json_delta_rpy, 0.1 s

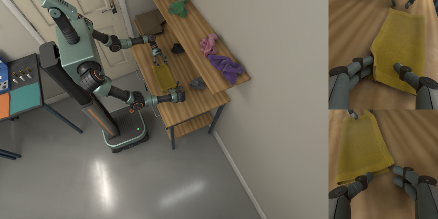R 571 -145 830, 10 72 -69, 96 -25 -12, 38, tips 0 -28 145, 12 27 147, -12 26 147. L 564 131 830, 10 -72 -68, -96 -24 12, 41, tips 0 29 145, 12 -27 147, -12 -32 146. Base. Camera 263 -921 2148, 11 43 -90, 93 -36 -6

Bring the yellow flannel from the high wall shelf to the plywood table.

{"right": {"position": {"x": 0.2, "y": -4.8, "z": 2.6}, "grip": 0.35}, "left": {"position": {"x": 0.0, "y": 6.1, "z": 2.6}, "grip": 0.39}}
